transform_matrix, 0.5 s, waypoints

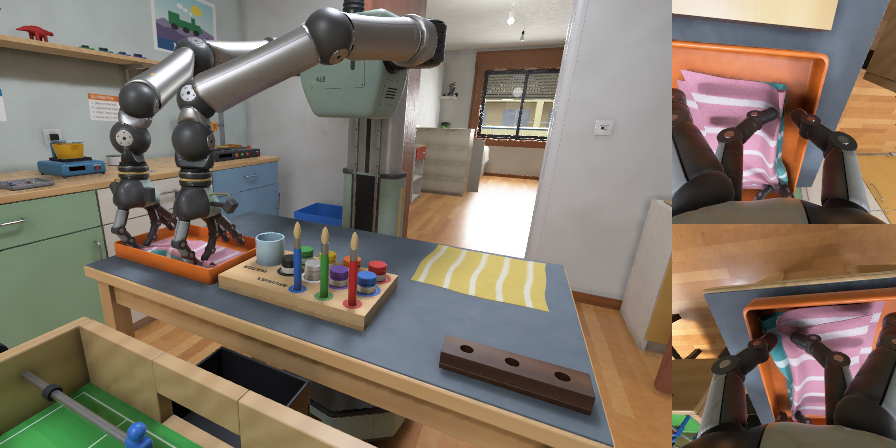R 674 -152 33, 5 1 -100, -99 -16 -5, 14, tips 0 -17 145, 23 102 129, 0 15 147, -23 103 129. L 644 34 36, 6 1 -100, 98 17 6, 14, tips 0 17 145, 23 -102 129, 0 -15 146, -23 -102 129. Base. Camera 1027 662 318, -77 -56 -29, -59 80 2
right matrix: 0.156 -0.986 0.050 0.674 -0.988 -0.156 0.010 -0.152 -0.002 -0.051 -0.999 0.033; gripper: 0.014; thumb: 0.000 -0.017 0.145; index: 0.023 0.102 0.129; middle: 0.000 0.015 0.147; ring: -0.023 0.103 0.129
left matrix: -0.166 0.984 0.056 0.644 0.986 0.166 0.013 0.034 0.003 0.057 -0.998 0.036; gripper: 0.014; thumb: 0.000 0.017 0.145; index: 0.023 -0.102 0.129; middle: 0.000 -0.015 0.146; ring: -0.023 -0.102 0.129
base: 0.000 0.000 0.000

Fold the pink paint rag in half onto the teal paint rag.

right matrix: 0.157 -0.983 0.096 0.667 -0.988 -0.156 0.014 -0.148 0.001 -0.097 -0.995 0.054; ring: -0.023 0.102 0.129
left matrix: -0.166 0.981 0.096 0.638 0.986 0.165 0.021 0.029 0.005 0.098 -0.995 0.057; thumb: 0.000 0.018 0.145
